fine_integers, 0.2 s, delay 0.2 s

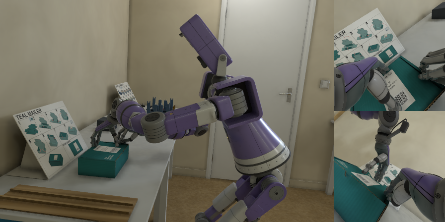R 557 -129 870, 68 19 -70, 68 19 71, 0, tips 14 46 120, 24 50 126, 3 50 125, -13 51 121. L 607 -41 882, -10 -8 -99, -96 28 8, 95, tips 15 8 123, 21 -104 125, 4 -100 126, -12 -106 121. Base. Camera 312 1285 1314, 1 -98 -19, -100 -2 6
55694,-12867,87048,15345,20191,8482,0,1353,4570,11973,2356,4992,12559,312,5020,12498,-1287,5123,12144,60708,-4149,88208,18095,-24117,11,9529,1497,846,12315,2093,-10387,12485,385,-9979,12564,-1246,-10628,12150,0,0,0

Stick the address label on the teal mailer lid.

55781,-12904,86762,15349,20194,8446,0,1586,5876,11518,2077,3825,12121,395,4326,12259,-1287,4723,12144,58756,-5938,87914,17931,-23845,-534,9586,1517,1174,12317,2086,-10467,12497,384,-10544,12562,-1238,-10671,12190,14,-22,1
